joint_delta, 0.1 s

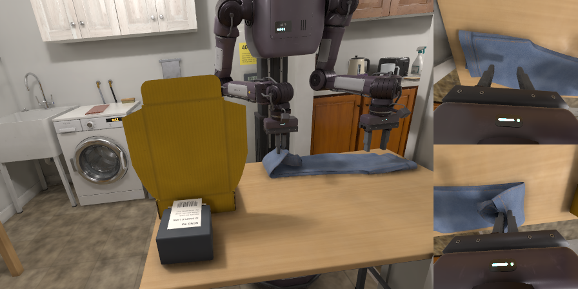R joints -19 9 -25 114 2 -93 30, 314 -104 85, 0 0 -100, -9 -100 0, 6. L joints -9 -9 19 104 -68 -95 47, 364 227 75, 0 0 -100, -1 -100 0, 50. Torso joints 882. Base. Camera 1115 -391 436, -93 7 -35, 10 99 -8

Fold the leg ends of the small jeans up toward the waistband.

R476493541523492496463501 B500500500
